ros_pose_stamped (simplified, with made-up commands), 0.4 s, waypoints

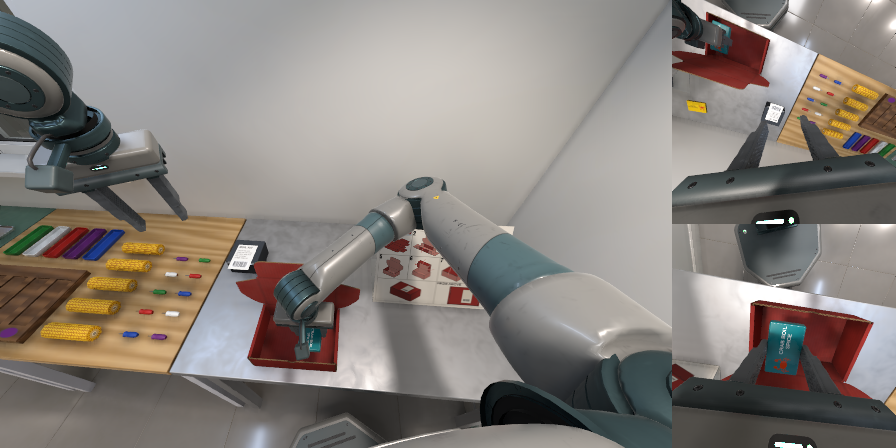R 393 -18 127, 11 -4 -99, 31 95 0, 60. L 530 218 482, 26 4 -97, -18 98 -1, 60. Base. Camera 136 -20 779, 69 -18 -70, -26 -97 0
right_pose: {position: {x: 0.3928, y: -0.0179, z: 0.1267}, orientation: {x: 0.157, y: 0.986, z: -0.011, w: 0.060}}
right_gripper: {position: 0.0597}
left_pose: {position: {x: 0.5300, y: 0.2180, z: 0.4815}, orientation: {x: -0.090, y: 0.987, z: 0.008, w: 0.131}}
left_gripper: {position: 0.0597}
base: {forward: 0.0000, left: 0.0000, turn_left: 0.000}

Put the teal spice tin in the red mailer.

right_pose: {position: {x: 0.3955, y: -0.0173, z: 0.0740}, orientation: {x: 0.157, y: 0.986, z: -0.012, w: 0.060}}
right_gripper: {position: 0.0569}
left_pose: {position: {x: 0.5299, y: 0.2184, z: 0.4815}, orientation: {x: -0.090, y: 0.987, z: 0.008, w: 0.131}}
base: {forward: 0.0001, left: -0.0001, turn_left: 0.000}
